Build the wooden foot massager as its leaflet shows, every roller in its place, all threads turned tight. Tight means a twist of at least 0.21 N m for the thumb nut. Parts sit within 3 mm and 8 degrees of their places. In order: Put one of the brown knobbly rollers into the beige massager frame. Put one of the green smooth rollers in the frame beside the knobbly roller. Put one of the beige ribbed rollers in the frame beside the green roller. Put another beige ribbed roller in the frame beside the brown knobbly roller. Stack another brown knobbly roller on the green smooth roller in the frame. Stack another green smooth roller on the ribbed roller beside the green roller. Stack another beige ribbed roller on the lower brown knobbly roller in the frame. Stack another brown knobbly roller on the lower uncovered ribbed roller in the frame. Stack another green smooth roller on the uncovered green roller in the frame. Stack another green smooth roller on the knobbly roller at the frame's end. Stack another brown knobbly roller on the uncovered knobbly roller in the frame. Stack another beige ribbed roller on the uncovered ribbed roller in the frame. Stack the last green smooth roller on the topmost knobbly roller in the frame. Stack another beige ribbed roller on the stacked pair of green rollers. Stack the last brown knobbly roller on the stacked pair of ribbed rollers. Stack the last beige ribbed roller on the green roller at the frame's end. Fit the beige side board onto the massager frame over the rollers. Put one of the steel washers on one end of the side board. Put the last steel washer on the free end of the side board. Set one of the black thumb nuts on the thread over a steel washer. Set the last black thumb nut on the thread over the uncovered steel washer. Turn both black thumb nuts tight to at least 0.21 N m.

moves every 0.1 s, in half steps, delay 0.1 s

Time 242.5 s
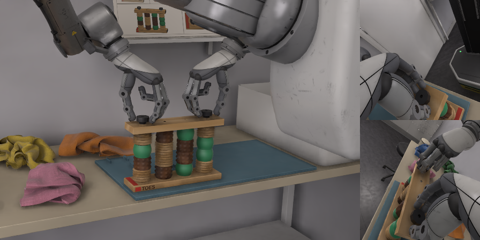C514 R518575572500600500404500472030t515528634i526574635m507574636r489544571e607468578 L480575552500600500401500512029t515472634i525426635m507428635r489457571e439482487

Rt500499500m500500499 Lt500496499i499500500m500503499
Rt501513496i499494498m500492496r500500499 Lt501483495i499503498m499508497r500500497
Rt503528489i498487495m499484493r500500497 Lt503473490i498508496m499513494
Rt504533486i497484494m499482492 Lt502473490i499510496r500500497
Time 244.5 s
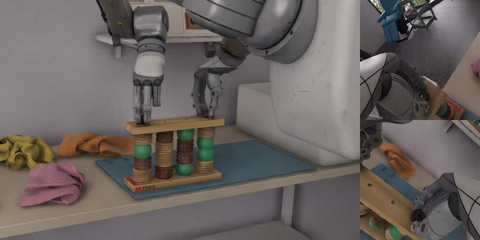C514 R517575571499600500449500586019t516533633i527568635m506569635r489546561e595468575 L480576553500600500496500600020t516466633i525430634m505431635r489453560e461482510

R501496497500484500500t500499500i500501500m499500500 L503496497500478500500t500501500i500499500m499500500
R501496497500484500500m500501500 L501496497500448500500m500499500
R501496497500490500500i500501500m500501500 L501496497500420500500i499499500
R501498497500492500500t500500499i500501500 L500496496502406499500t500500499m500499500e451514462
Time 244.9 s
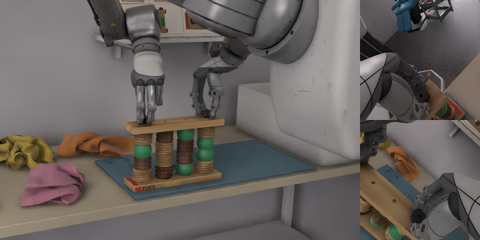C514 R517575571500600500440500580024t515530634i527569635m506571635r489546561e597468576 L480575553500600500470500595024t515469634i526428635m505429635r489453560e459484508

R501498497500492500500t500498500i500503500m500503500 L498498494502408499500t500502500i500498500m500497500
R502498499500494500500t499495500i499506500m500506500r500499503 L498498494500440500500t500503500i500496500m500496500
Ri499505500r500498506 L500498496499476498500i500497500m500498500
Rm501502500r500497507 Lt499503500m501499500r500502504
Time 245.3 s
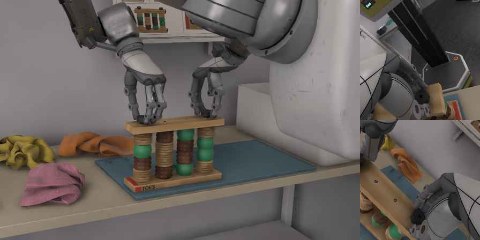C514 R517575571500600500437500578032t515527634i527574635m506576635r489546562e599468576 L480575552500600500427500568030t515472633i525425635m505426635r489453560e449485500

Rr500499506 Lm501499500r500501505
Rm500499500r500500504 Lr500501506
Rt500500501m500499500r500500503 Lt500501501r500501506
L500498496r500501505
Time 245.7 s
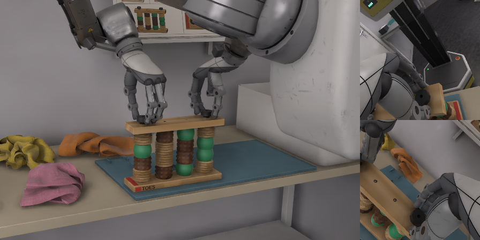C514 R517575572500600500437500578035t514525634i526576635m507576635r489544570e599468576 L480575552501600500426501568033t515474634i525424635m506425635r489455566e449485499

R501498497 L498498496m501499500r500501504
Li501500501r500501502
hold
hold
hold
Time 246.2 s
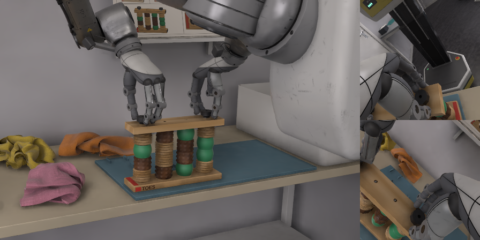C514 R517575571500600500437500578034t514525635i526576635m507576635r489543571e599468576 L479575552501600500426501568034t514474634i526424636m507424635r489457571e449485499

Rt501505500i499498501m500496500 L504500498501500502500t501496500i500504500m500503501
R501500497t501506500i499496501m500495500 Lt501492500i500506500m500506501
Rt501506500i500495500m500495500 L504500498t501494500i500507500m500509500
Rt501505500i500493500m500495500 Lt501495500i500507500
Rt501511497i499494498m500495498r500500499 Lt501493498i499504499m500505498
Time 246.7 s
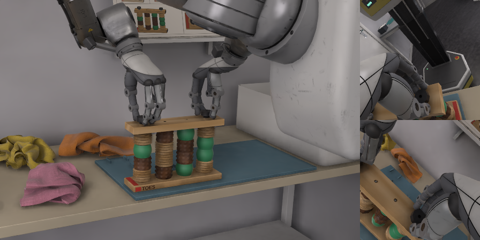C514 R517575571500600500437500578026t515530635i525572636m507572636r489543571e598469576 L480575552500600500426500568024t515470635i526430636m507428636r489457571e449485499

Rt502519494i499492497m499491496r500500497 Lt502477492i498510496m499511495r500500498
Rt502522492i499492497m499490495 Lt504464485i497516494m499517492r500500497
Rt502522492i499490497m500488495r500500497 L501498497500506500500t503471489i498513495m499514494r500500497
Rt502525491i498489497m500487495r500500497 L503498497500538500500t503472489r500500497
